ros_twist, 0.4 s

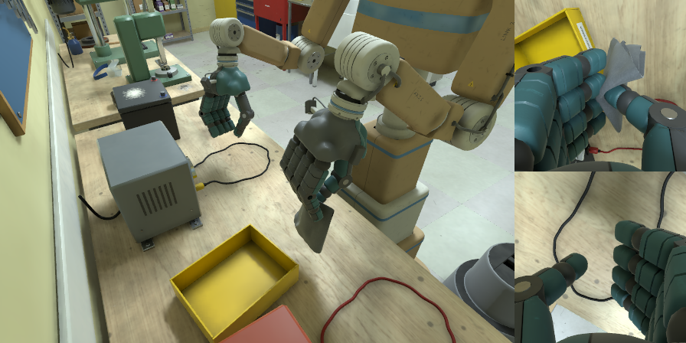R 516 -205 1041, 17 20 -96, 51 -86 -9, 30, tips 0 -29 180, 43 26 183, 14 26 183, -14 26 183, -43 26 183. L 533 211 1093, 29 -5 -95, -94 19 -30, 0, tips 0 19 180, 43 -4 184, 14 -4 184, -14 -4 184, -43 -4 184. Camera 823 552 1514, -36 -69 -63, -87 50 -6

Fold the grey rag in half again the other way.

right_twist: {linear: {x: 0.000, y: 0.000, z: 0.000}, angular: {x: 0.00, y: 0.00, z: 0.00}}
right_gripper: {position: 0.030}
right_thumb: {thumb_x: 0.000, thumb_y: 0.000, thumb_z: 0.000}
right_index: {index_x: 0.000, index_y: 0.000, index_z: 0.000}
right_middle: {middle_x: 0.000, middle_y: 0.000, middle_z: 0.000}
right_ring: {ring_x: 0.000, ring_y: 0.000, ring_z: 0.000}
right_little: {little_x: 0.000, little_y: 0.000, little_z: 0.000}
left_twist: {linear: {x: 0.192, y: -0.035, z: 0.024}, angular: {x: 0.05, y: 0.33, z: -0.01}}
left_gripper: {position: 0.000}
left_thumb: {thumb_x: 0.000, thumb_y: 0.000, thumb_z: 0.000}
left_index: {index_x: 0.000, index_y: 0.000, index_z: 0.000}
left_middle: {middle_x: 0.000, middle_y: 0.000, middle_z: 0.000}
left_ring: {ring_x: 0.000, ring_y: 0.000, ring_z: 0.000}
left_little: {little_x: 0.000, little_y: 0.000, little_z: 0.000}
